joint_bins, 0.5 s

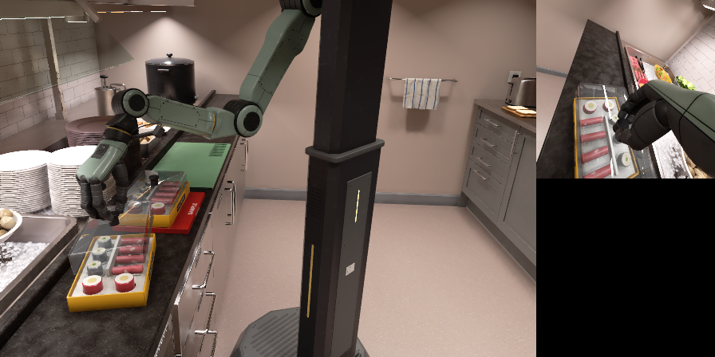R joints -85 28 82 15 -77 -17, 66 665 1061, -7 -4 -100, -25 97 -2, 20, tips 19 35 148, 32 73 149, 8 74 150, -14 52 67. Torso joints 834. Base. Camera -826 1032 1510, 66 -65 -37, -70 -72 2

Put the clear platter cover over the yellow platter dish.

127 130 105 133 146 120 11 128 128 128 128 128 128 128 128 128 128 128 128 128 128 128 128
